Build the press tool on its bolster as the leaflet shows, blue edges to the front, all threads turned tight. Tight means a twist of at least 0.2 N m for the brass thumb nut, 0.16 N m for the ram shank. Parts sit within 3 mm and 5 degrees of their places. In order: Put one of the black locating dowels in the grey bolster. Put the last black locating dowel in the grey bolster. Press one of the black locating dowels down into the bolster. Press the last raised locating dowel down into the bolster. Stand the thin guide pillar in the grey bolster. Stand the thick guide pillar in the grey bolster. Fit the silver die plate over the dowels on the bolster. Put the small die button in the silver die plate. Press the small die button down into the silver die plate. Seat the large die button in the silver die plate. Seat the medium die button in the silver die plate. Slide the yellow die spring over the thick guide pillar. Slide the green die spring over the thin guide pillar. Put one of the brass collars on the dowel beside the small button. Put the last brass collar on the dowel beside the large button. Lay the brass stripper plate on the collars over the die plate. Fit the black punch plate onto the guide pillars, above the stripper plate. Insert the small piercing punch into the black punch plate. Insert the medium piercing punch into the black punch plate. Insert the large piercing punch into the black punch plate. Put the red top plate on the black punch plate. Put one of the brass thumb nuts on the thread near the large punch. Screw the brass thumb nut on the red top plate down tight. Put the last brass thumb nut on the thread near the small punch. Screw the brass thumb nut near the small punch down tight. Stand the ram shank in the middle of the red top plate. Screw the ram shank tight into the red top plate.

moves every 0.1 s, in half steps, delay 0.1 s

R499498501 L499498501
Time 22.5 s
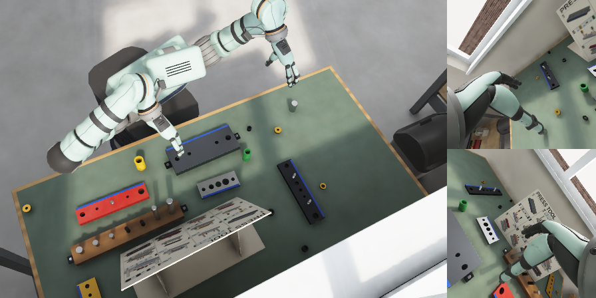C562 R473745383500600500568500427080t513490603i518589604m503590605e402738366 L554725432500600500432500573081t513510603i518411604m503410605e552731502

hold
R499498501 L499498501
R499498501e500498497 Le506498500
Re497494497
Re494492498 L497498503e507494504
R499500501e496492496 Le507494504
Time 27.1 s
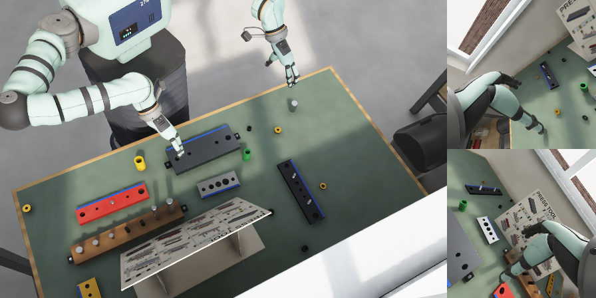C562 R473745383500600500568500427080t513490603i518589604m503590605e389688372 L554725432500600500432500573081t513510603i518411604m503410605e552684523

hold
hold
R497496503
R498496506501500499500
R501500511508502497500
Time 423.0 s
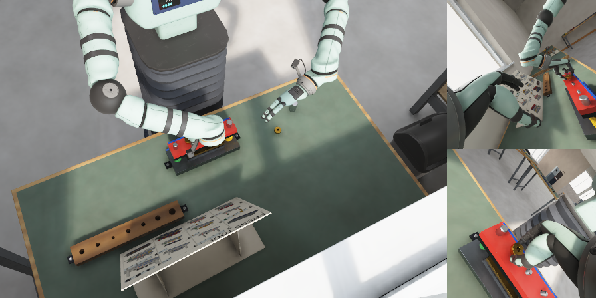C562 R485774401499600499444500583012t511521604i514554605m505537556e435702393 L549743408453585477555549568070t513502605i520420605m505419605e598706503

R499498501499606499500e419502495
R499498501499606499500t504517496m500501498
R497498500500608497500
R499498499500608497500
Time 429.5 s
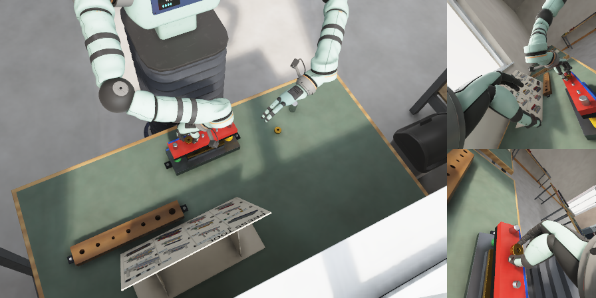C562 R484774400500600500401500517013t513519605i513554605m505536561e442702394 L549743408453585477555549568070t513502605i520420605m505419605e598706503

R497498503500530500500m500500497
R497498503500556500500
R499498504500578500500m500500497
R499498504499592499500t500512497i502489496
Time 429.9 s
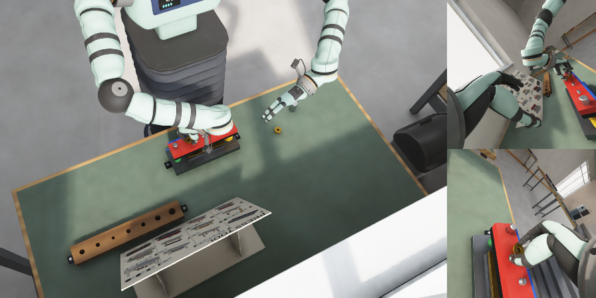C562 R485774400500600500411500546012t513521604i513554605m506536558e441702394 L549743408453585477555549568070t513502605i520420605m505419605e598706503

R499498504499598499500t500510498i502490497m500500497
R500498503500598500500t500508498i501492498e448500492
R500498503501598499500i501493498m500500498
R499498501500598497500m500501498
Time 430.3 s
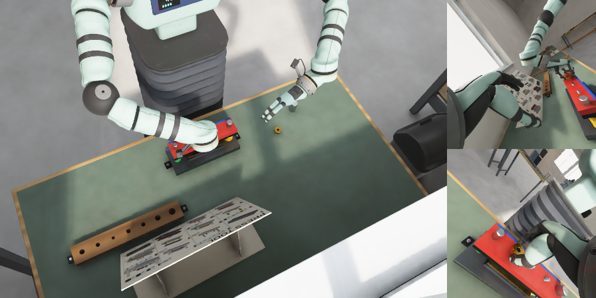C562 R485774401499600499466500594012t513520604i513555605m506536555e432702392 L549743408453585477555549568070t513502605i520420605m505419605e598706503

R499498501499598499500i501492498
R500498500500598500500i501491498e424498502
R500498500501598499500t501510498i501489497
R500498500500598497500t501512497i501488496
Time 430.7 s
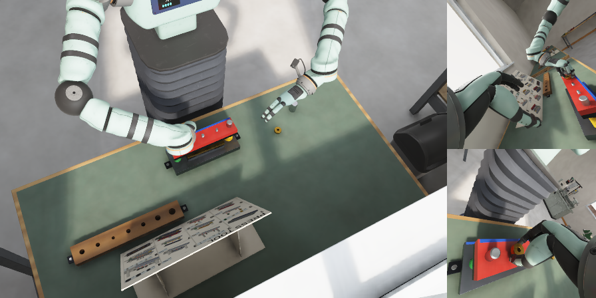C562 R485774401499600499541501591013t512521604i513555605m506537553e415703392 L549743408453585477555549568070t513502605i520420605m505419605e598706503

R501498499499598499500t502513497i502486496
R500498497499596499500t502515496i502485495
R499498499499590499500t502516496i503483495
R499498501499584499500e467500511
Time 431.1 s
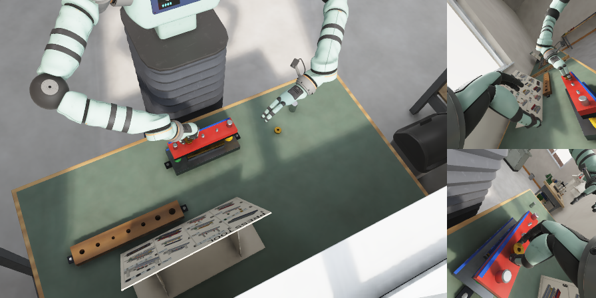C562 R485774400498600500592502539012t513522604i513555605m506537553e401699393 L549743408453585477555549568070t513502605i520420605m505419605e598706503

R499500501499584499500i502482494
R497500500499590499500t501514497i500485495
R497498497499596499500t502516496i500483494
R497498497499600499500
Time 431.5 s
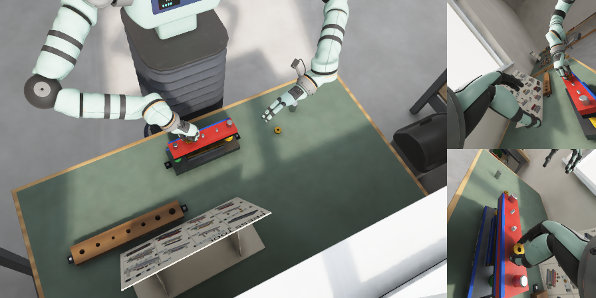C562 R485774401499600500599501483012t512522604i514555606m506537553e393706398 L549743408453585477555549568070t513502605i520420605m505419605e598706503

R497498497497600500500i503483494
R496498496497600500500
R496498499497600500500
R496498499497600500500t500514496i502486495
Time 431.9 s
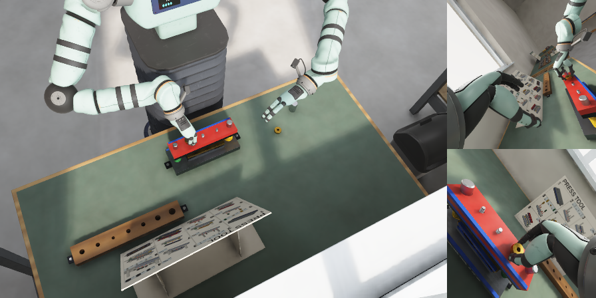C562 R485774400500600501551501414012t514521605i513554605m506537553e397725406 L550743408453585477555549568070t513502605i520420605m505419605e598706503

R494498500497572500500t499512496i501488496m500501499
R494498500497532503500t499511497i501490497
Rt499513497i501488497
Rt500515496i502486496
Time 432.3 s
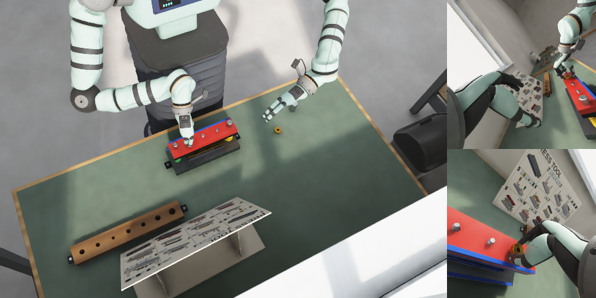C562 R485774400500600500511500401013t514521604i513554605m506538552e408740416 L550743408453585477555549568070t513502605i520420605m505419605e598706503

Rt500517496i503484495
Rt500517495
R496498502
Rt499517495
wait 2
R496498502500496500500t499512497i500489496
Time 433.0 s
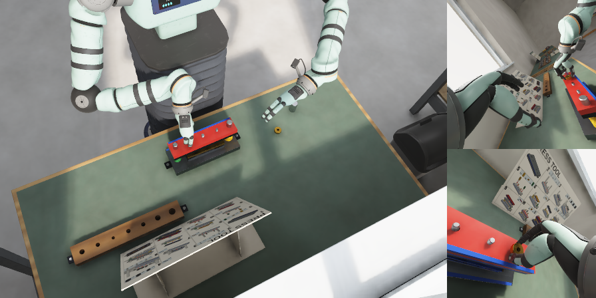C562 R485774400499600500510500401012t514521604i515554606m506538552e409740417 L549743408453585477555549568070t513502605i520420605m505419605e598706503

R496498502500492500500t500503499i500497499
R497498500500482500500t500499500i501500500
R497498500500472500500t500499500i501501500
R497498500500452500500t500498500i501502500
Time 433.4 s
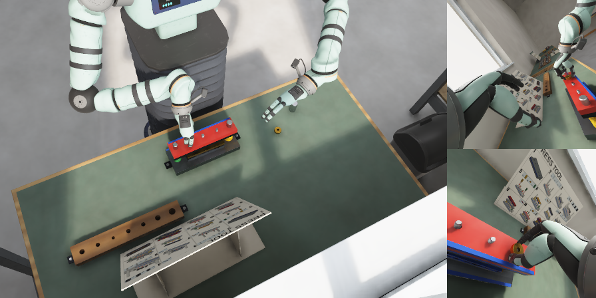C562 R485774400500600500514500401014t515520604i514555606m506538552e407739415 L550743408453585477555549568070t513502605i520420605m505419605e598706503

R497498500500432500500t499498500i500502500
R499496501503414500500t499496500i500505500m500499502
R499496504503400500500i499505500m500499505e450406454
R499498504503396500500t498500500i498503500
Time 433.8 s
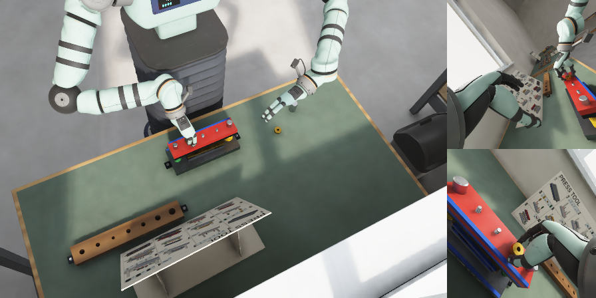C562 R485775400499600499561500421018t515517604i515558606m506538553e397725407 L549743408453585477555549568070t513502605i520420605m505419605e598706503

R499498504503396500500m500500505
R499494504501402499500m500500505
R499494501501408499500e535396454
R499494499503414500500m500499503
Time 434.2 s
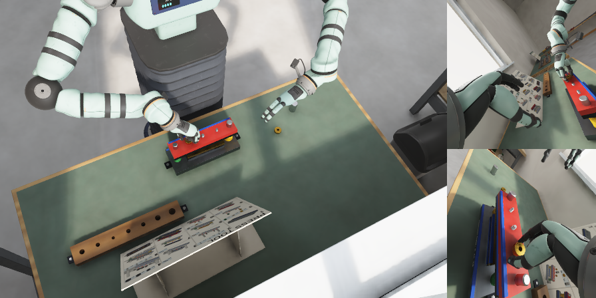C562 R485775401499600499599501486020t513517604i513561606m506537559e394706398 L549743408453585477555549568070t513502605i520420605m505419605e598706503

R500494494500422500500e545454476
R500494497500422500500
R499494504503412500500
R498494506504402498500
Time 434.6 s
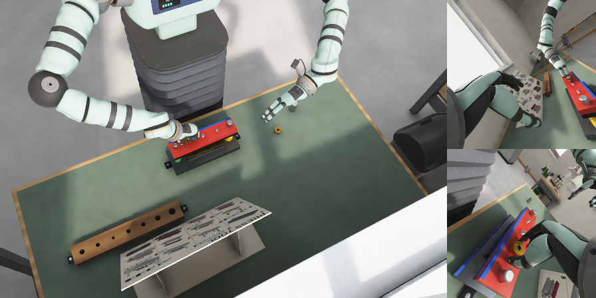C562 R485775400498600499588502547019t513517604i513561606m506536562e402695392 L549743408453585477555549568070t513502605i520420605m505419605e598706503

R499496504503398500500
R500498503500396500500
R499498501500396500500e589502496
R499496501499396501500
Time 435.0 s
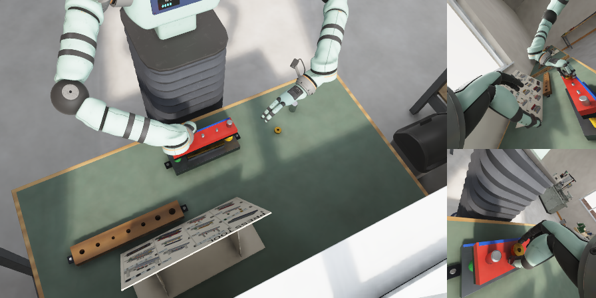C562 R485774401500600500540500592019t513517604i513561606m506536562e416702391 L549743408453585477555549568070t513502605i520420605m505419605e598706503

R497496503499396501500
R496498502499396501500
R496498499497396503500
R496498499496396502500
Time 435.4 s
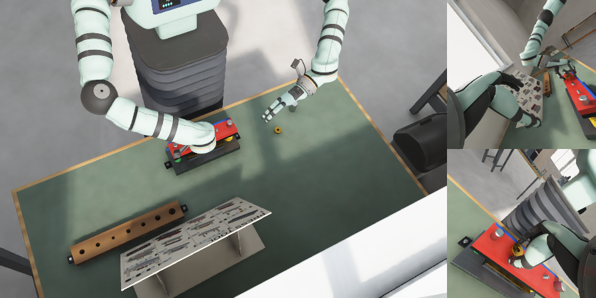C562 R485774401501600501453499588019t513517604i513561606m506536562e433701392 L549743408453585477555549568070t513502605i520420605m505419605e598706503

R496498499497396500500
R497496500499402501500
R497496500499436501500
hold
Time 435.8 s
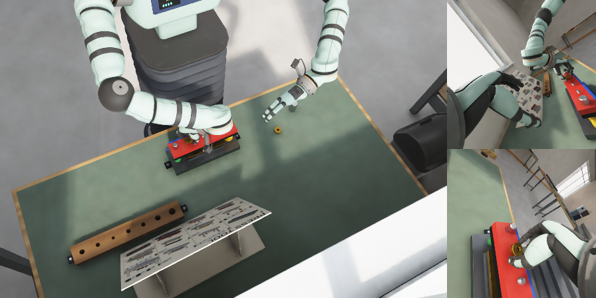C562 R485774401500600501405500530019t513517604i513561606m506536562e443701394 L549743408453585477555549568070t513502605i520420605m505419605e598706503

R497498500497496500500
hold
Rt500502500i500497500
Rt500505500i500494500
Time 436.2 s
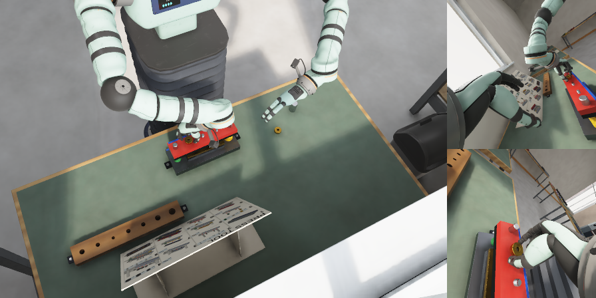C562 R485774401499600500402499519019t513517604i513561606m506536562e443701394 L549743408453585477555549568070t513502605i520420605m505419605e598706503

Rt500505500i500494500
Rt500505500i500493500
Rt500501500i500497500
Rt500506499i501493498
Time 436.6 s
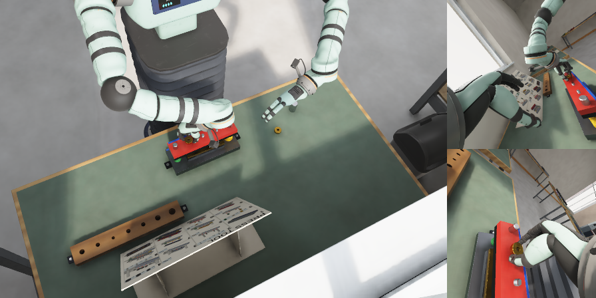C562 R485774401499600500402499519013t513520605i513556606m506536562e443701394 L549743408453585477555549568070t513502605i520420605m505419605e598706503

Rt501512497i502487496m500500498
Rt501517495i502483494m500500497
R497498500500504500500
R497498500500526500500t502518495i503483494m500500497
R497498503500552500500
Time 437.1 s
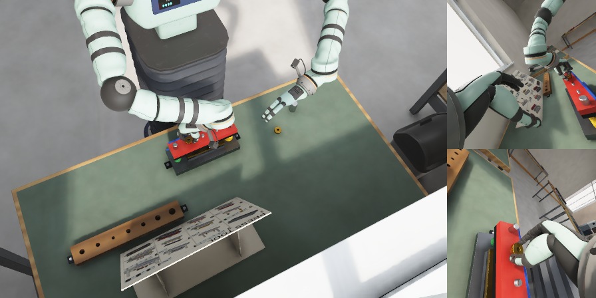C562 R485774400499600500402499521011t512521604i513554605m506536560e443701394 L549743408453585477555549568070t513502605i520420605m505419605e598706503

R497498503499578499500m500500497
R497498503500598497500
R497498503500606497500e452500487
R499498501500606500500m500500497
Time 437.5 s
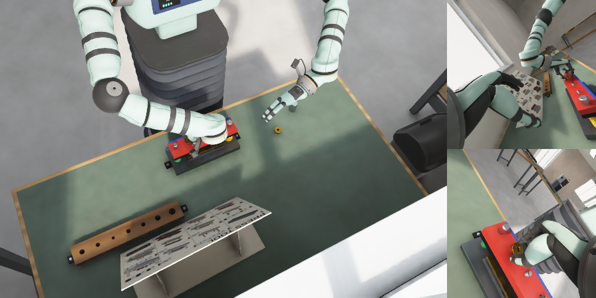C562 R485774401500600499436500577011t512521605i514554605m506536556e438701393 L550743408453585477555549568070t513502605i520420605m505419605e598706503

R499498501500606500500
R499498501500608497500
R499498501500608497500e413498498
R497498500500608497500m500501499
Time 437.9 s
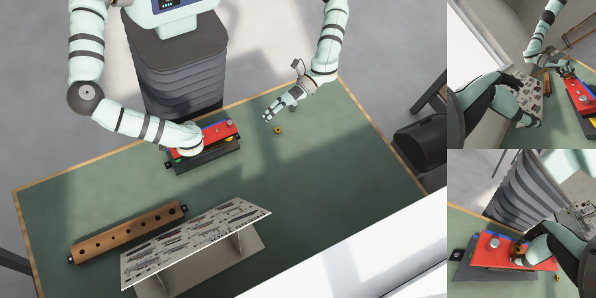C562 R485774401499600499514501599011t512521605i514554605m506536554e423701391 L549743408453585477555549568070t513502605i520420605m505419605e598706503

R497498500499606499500
R499498501499604499500
R497498500500594497500
R497498500500580497500e474462499
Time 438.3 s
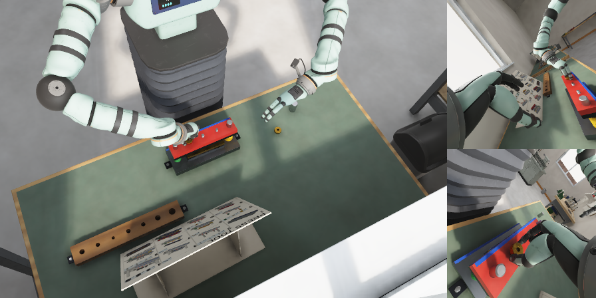C562 R485774400499600499581502558011t512522605i514555605m506537553e405698392 L549743408453585477555549568070t513502605i520420605m505419605e598706503

R497500503499572499500e486468498
R498498506500570500500e467520513
R499498504501572499500e448578534
R497500503499580499500t505517495
